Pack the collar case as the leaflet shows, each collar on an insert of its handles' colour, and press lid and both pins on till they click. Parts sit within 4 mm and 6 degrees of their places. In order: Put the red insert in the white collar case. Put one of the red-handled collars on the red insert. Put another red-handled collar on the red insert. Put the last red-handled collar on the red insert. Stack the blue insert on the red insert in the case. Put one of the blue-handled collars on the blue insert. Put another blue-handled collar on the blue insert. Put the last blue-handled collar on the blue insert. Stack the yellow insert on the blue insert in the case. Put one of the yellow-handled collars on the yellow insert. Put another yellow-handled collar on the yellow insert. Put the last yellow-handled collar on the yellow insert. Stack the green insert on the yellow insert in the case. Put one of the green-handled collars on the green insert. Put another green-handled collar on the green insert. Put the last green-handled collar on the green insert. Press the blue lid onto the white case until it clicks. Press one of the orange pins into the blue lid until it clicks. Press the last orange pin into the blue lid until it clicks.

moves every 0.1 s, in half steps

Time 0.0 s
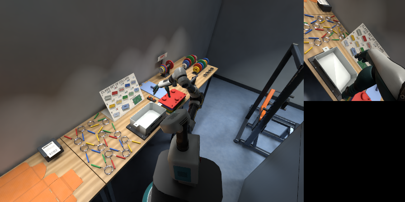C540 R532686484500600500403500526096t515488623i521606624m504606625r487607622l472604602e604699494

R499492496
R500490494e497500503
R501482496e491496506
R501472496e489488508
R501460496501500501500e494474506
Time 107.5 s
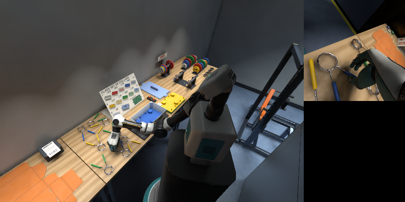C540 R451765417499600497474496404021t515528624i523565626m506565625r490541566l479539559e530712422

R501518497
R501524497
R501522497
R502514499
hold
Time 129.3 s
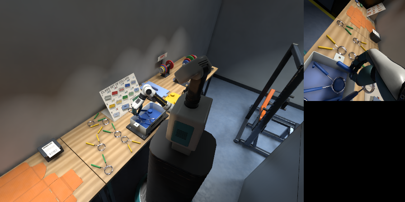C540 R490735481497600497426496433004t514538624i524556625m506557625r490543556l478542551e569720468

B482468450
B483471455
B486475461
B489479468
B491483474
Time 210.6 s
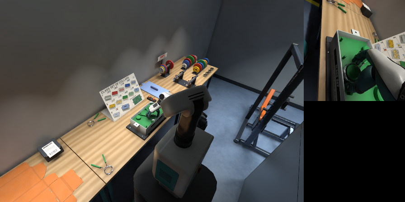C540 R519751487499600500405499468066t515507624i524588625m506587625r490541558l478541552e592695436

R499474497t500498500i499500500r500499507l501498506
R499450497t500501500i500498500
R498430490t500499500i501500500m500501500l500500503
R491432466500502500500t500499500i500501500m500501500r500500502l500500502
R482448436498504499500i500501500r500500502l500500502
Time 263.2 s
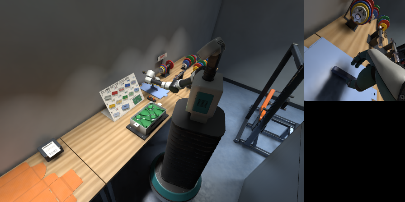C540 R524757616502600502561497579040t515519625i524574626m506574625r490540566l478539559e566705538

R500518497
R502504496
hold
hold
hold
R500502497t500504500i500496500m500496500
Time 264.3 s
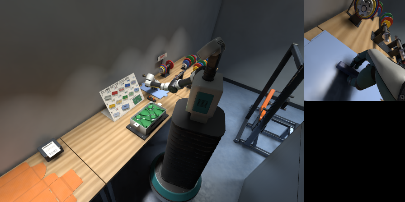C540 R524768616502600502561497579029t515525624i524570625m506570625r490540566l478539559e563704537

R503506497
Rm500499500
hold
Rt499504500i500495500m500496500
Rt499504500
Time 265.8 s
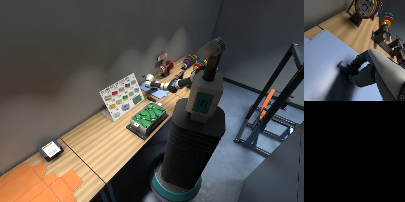C540 R524769616502600503561496579012t515533625i524560626m507560625r490540566l478539559e562703537

Rt502518494i498488497m499491496
Rr500500497l501501497
Rr500500497
Rr500500497l500500498
Rr500500497l500500498
hold
R502494496r500501497l500501498
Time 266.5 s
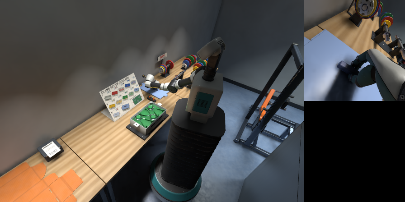C540 R524769616502600503561496579011t515533625i524559626m506559625r490540560l479540554e562703537

R502486496
R500464497
R501432499r500501498l500501498
R501408499
R503392497
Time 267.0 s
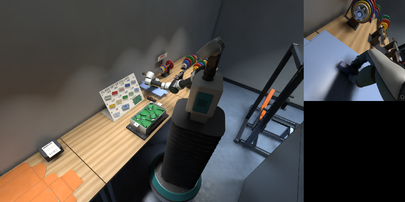C540 R524758616502600503561496579011t515533625i524558626m506559625r490541557l478542552e566705538

R500386497500498500500r500501499
R502386496500496500500
R499392484500484500500
R500394467500466500500
R500406453500448500500
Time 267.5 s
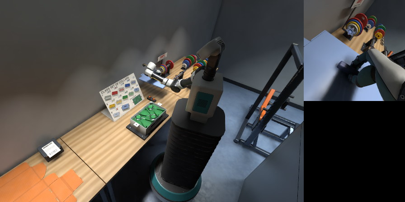C540 R523731613502600503551496586011t515533625i524559626m506559625r490542556l478542551e572705541

R499414443500436500500
R496430440500432500500
R495446439499432499500
R496466440499430499500
R495488439500430500500
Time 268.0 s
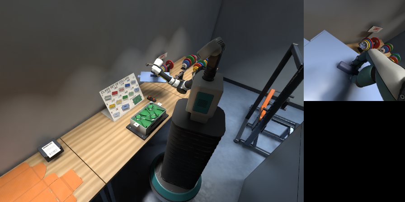C540 R523716600500600504501496600011t515533625i524558626m506559625r490542556l478542551e587710543

R493510440499430501500
R493532440499430501500
R495550439499430501500
R495566439499430501500
R493566446499440501500
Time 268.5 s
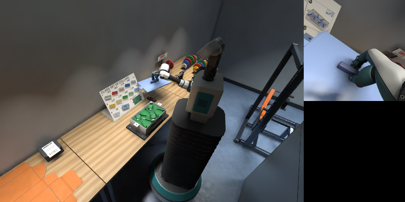C540 R521725584498600503438496578011t515533625i524558626m506559625r490542556l478542551e610710545

R494558456499452501500
R495536472499470501500
R498516489
hold
hold
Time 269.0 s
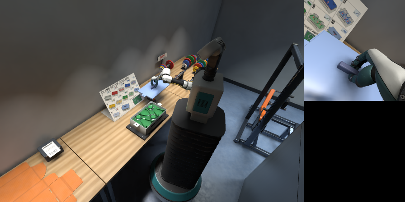C540 R521734578497600502421497561011t515533625i524558626m506559625r490542556l478542551e617709544

hold
hold
hold
R497496497
R497496497500498500500
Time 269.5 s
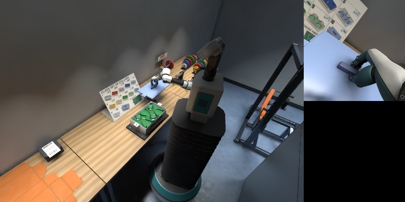C540 R521734578497600502421497562011t515533625i524558626m506559625r490542556l478542551e617709544

R497496497
hold
hold
B500502500
B498509500
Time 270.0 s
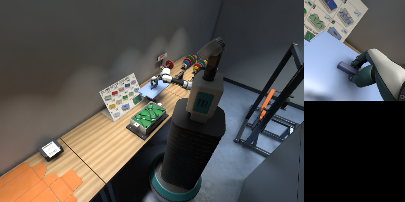C540 R520735577497600502421497561011t515533625i524558626m506559625r490542556l478542551e617709544

B496519500
B494529501
B493538501
B491545501
B490551501
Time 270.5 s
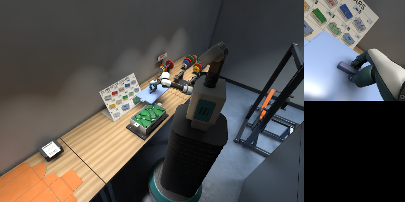C540 R517734557497600502421497561011t515533625i524558626m506559625r490542556l478542551e614710526

B489554502
B489557502
B489557501
B489555501
B490551501
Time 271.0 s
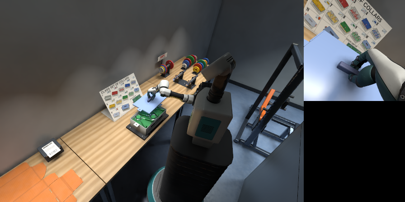C540 R513734526497600502420497560011t515533625i524558626m506559625r490542556l478542551e610709496

B491545501
B492539501
B494530501
B496521501
B498510500
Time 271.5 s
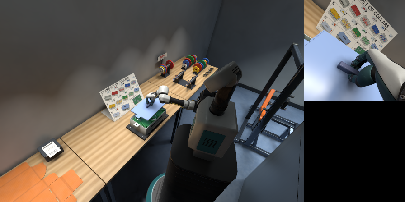C540 R511734508497600502420496560011t515533625i524558626m506559625r490542556l478542551e608709478

hold
hold
hold
hold
hold
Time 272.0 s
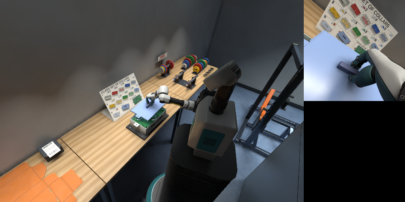C540 R511735509497600502420497560011t515533625i524558626m506559625r490542556l478542551e608709477

hold
hold
hold
hold
hold
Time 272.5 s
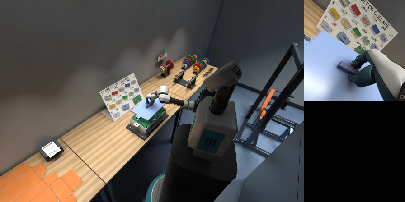C540 R511734509497600502420497560011t515533625i524558626m506559625r490542556l478542551e608709477

R496498487499500499500
R491502476497502497500
R487506463496502496500
R484510453495502494500
R482510451493502493500
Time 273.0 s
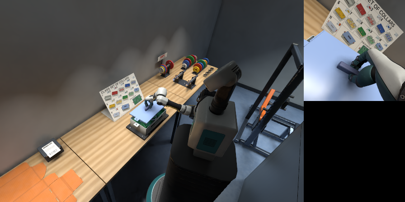C540 R508737501500600498421501561011t515533625i524558626m506559625r490542556l478542551e601716468

R483514455493502493500
R491516470496502496500
R499518484
R507512490
R510504491
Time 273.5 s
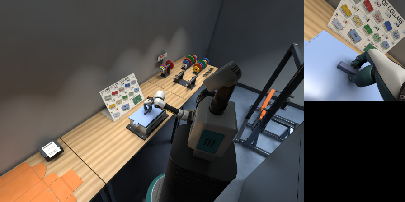C540 R507741496503600495422505562011t515533625i524558626m506559625r490542556l478542551e595721458

R512498489
R510498488501500501500
R509500489503500503500
R506502492504500507500
R503504494505500509500
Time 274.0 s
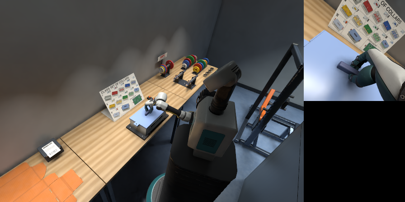C540 R510742494500600498422501562011t515533625i524559626m506559625r490542556l478542551e600722456

R502504496507500507500
R502504496504500504500
R499504499503500503500
hold
hold
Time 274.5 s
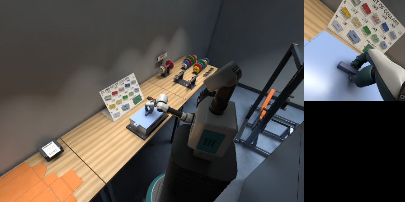C540 R510744494496600501422497562011t515533625i524558626m506559625r490542556l478542551e602723454

R500502500
R500504500
R500510497
R500516497
R499520499
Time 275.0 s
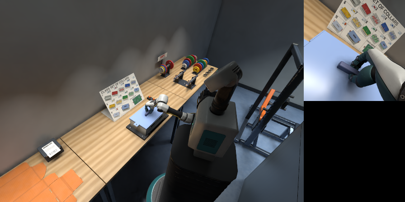C540 R510744494495600501422496562011t515533624i524558626m506559625r490542556l478542551e602722454

R500526500
R500528500
R500530500
hold
hold
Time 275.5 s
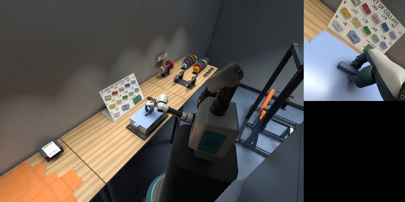C540 R510744494495600501421496562011t515533624i524558626m506559625r490542556l478542551e602722454

R499524499
R500518497
R500508497
R500498497
R500492497
